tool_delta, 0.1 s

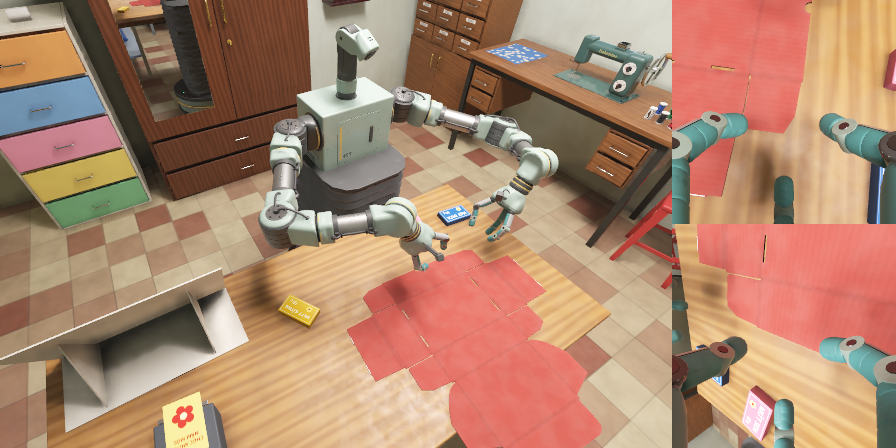R 268 779 657, 51 82 25, -85 53 0, 66, tips 0 -42 147, 35 21 147, -35 21 147. L 460 790 753, -48 83 -29, -82 -31 48, 66, tips 0 41 146, 36 -21 146, -36 -21 146. Base. Camera 876, 0 71 70, 100 -1 0

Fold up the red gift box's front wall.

R517510525509498461501i500500500m500500500 L511492533498503505501t500500500i500500500m500500500 B500500500
